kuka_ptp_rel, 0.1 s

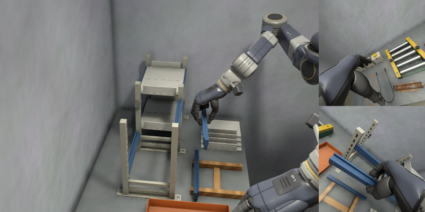R joints 73 96 -98 125 55 -63 69, 433 -249 1117, 0 0 -100, 100 -9 0, 13, tips 15 33 124, 24 61 125, 6 61 125, -10 43 56, -22 42 51. L joints 80 86 -46 99 82 -98 14, 434 402 1309, 0 0 -100, -100 0 0, 96, tips 15 12 123, 21 -106 124, 4 -106 125, -13 -107 122, -28 -104 102. Torso joints 722. Base. Camera 636 831 1812, -3 -86 -51, -100 3 1

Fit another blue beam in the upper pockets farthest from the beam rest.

R: PTP_REL {A1 0.25, A2 1.49, A3 4.30, A4 -2.09, A5 5.27, A6 -1.30, A7 -3.95}
R: GRIP(0.0)
L: PTP_REL {A1 0.00, A2 -0.08, A3 -0.06, A4 0.06, A5 -0.07, A6 0.05, A7 0.01}
